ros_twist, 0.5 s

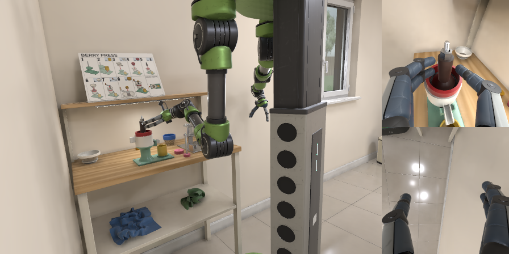R 424 -768 975, 16 14 -98, 99 -7 15, 126, tips 0 -75 146, 12 74 147, -12 74 147. L 569 195 1081, 51 81 -28, 85 -53 -2, 37, tips 0 27 145, 12 -26 147, -12 -27 147. Base. Camera -379 835 1255, 69 -70 -18, -72 -69 -7

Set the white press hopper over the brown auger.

right_twist: {linear: {x: 0.000, y: -0.001, z: 0.000}, angular: {x: 0.00, y: 0.00, z: 0.00}}
right_gripper: {position: 0.126}
right_thumb: {thumb_x: 0.000, thumb_y: 0.000, thumb_z: 0.000}
right_index: {index_x: 0.000, index_y: 0.000, index_z: 0.000}
right_middle: {middle_x: 0.000, middle_y: 0.000, middle_z: 0.000}
left_twist: {linear: {x: 0.019, y: 0.034, z: 0.105}, angular: {x: -0.18, y: 0.13, z: -0.05}}
left_gripper: {position: 0.113}
left_thumb: {thumb_x: 0.000, thumb_y: 0.078, thumb_z: 0.000}
left_index: {index_x: 0.000, index_y: -0.077, index_z: 0.000}
left_middle: {middle_x: 0.000, middle_y: -0.077, middle_z: 0.000}
cmd_vel: {linear: {x: 0.000, y: 0.000}, angular: {z: 0.000}}
